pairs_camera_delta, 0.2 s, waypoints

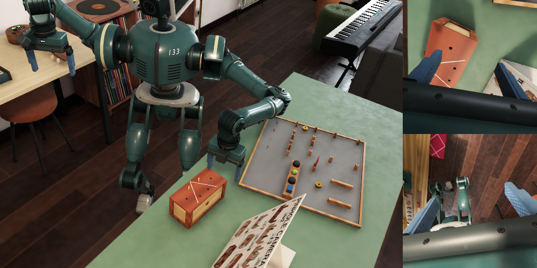R -465 -204 1076, -7 75 65, -99 -12 4, 110. L 72 122 1129, -7 75 65, 87 37 -34, 89. Base. Camera 976, 7 -75 -65

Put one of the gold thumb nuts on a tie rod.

R: position x=+0 y=+0 z=+0 | L: position x=+31 y=-3 z=+6 rotation rx=+0.2 ry=-1.6 rz=-1.4 grip=-36 | base forward=+0 left=+0 turn_left=+0.0
